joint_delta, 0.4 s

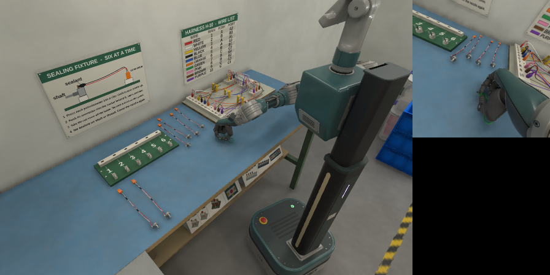R joints 53 -9 -92 103 18 -85 96, 318 316 815, -10 30 -95, 96 29 0, 0, tips 12 36 107, 18 55 111, 7 45 63, -10 43 56, -22 42 51. Torso joints 642. Base. Camera -473 777 1608, 68 -33 -65, -45 -90 -1

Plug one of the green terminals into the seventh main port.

R482501498484481515491500t505519489i504481486m500501499r500501499l500501499 T501
